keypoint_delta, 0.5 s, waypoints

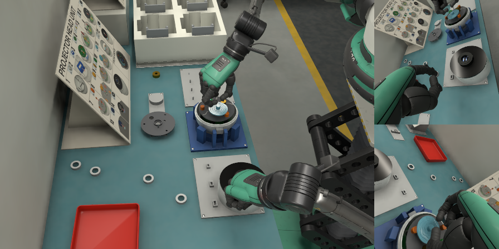R 85 752 835, 0 100 -1, -81 0 -59, 4, tips 18 32 104, 19 59 105, 6 44 73, -10 40 65, -21 39 59. L 130 722 482, -1 100 0, 58 0 -82, 0, tips 33 -78 94, 29 -110 121, 5 -40 64, -10 -37 59, -22 -37 54. Base. Camera 1672, 0 71 71, 100 0 0

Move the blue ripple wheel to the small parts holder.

R501504500505500505495500497t500497502i499506503m500500502r501500501l501499501 L500500500t500500500i500500500m500500501r500500500l500500500 B500500500
